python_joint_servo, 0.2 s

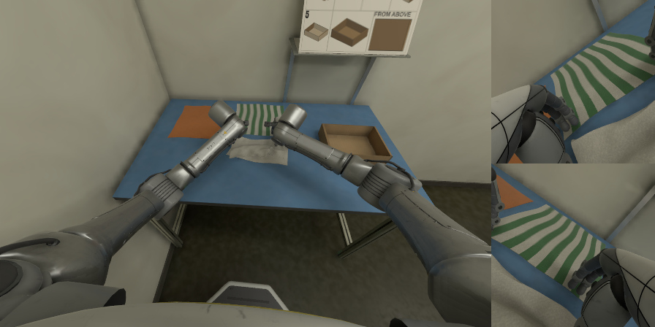R joints 54 26 -57 76 27 -63 60, 789 -77 832, 3 7 -100, 100 4 4, 60, tips 12 13 134, 25 89 135, 7 89 135, -12 89 131. L joints 44 14 -30 75 11 -72 40, 789 116 833, 4 -3 -100, -100 0 -4, 59, tips 12 -13 134, 25 -89 136, 6 -89 135, -12 -89 131. Torso joints 722. Base. Head 5 50. Camera 134 7 1415, 64 6 -77, 9 -100 0
right.servo_j([0.939, 0.449, -0.998, 1.334, 0.478, -1.093, 1.056])
right.gripper.move(0.060)
right.move_thumb(0.012, 0.013, 0.134)
right.move_index(0.025, 0.089, 0.135)
right.move_middle(0.007, 0.089, 0.135)
right.move_ring(-0.012, 0.089, 0.131)
left.servo_j([0.760, 0.237, -0.529, 1.303, 0.197, -1.248, 0.699])
left.gripper.move(0.059)
left.move_thumb(0.012, -0.013, 0.134)
left.move_index(0.025, -0.089, 0.136)
left.move_middle(0.006, -0.089, 0.135)
left.move_ring(-0.012, -0.089, 0.131)
torso.move(0.722)
base.move(0.000, 0.000, 0.000)
head.move(0.086, 0.871)

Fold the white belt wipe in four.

right.servo_j([0.934, 0.474, -0.987, 1.384, 0.485, -1.123, 1.058])
right.move_thumb(0.012, 0.012, 0.133)
left.servo_j([0.756, 0.259, -0.534, 1.352, 0.212, -1.282, 0.706])
left.move_index(0.025, -0.088, 0.136)
